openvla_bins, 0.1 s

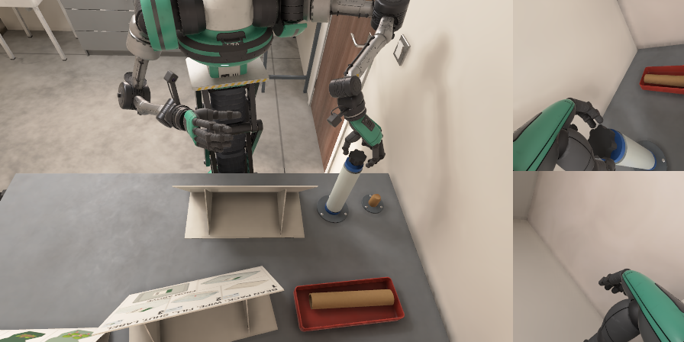R -58 -113 705, 99 4 -12, -13 49 -86, 96, tips 15 -12 123, 21 106 124, 4 106 125, -13 107 122, -28 104 102. L 300 -42 889, -4 61 79, -85 -43 29, 57, tips 15 -11 124, 24 -83 125, 6 -83 125, -10 -40 66, -21 -40 59. Base. Camera 987, 4 -60 -80

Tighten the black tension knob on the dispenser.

128 128 128 128 128 128 255 128 128 128 128 128 128 128 128 128 128 128 128 128 128 128 127 128 128 129 103 94 152 128 128 128 128 128 128 128 128 128 128 128 128 128 128 128 128 128 128
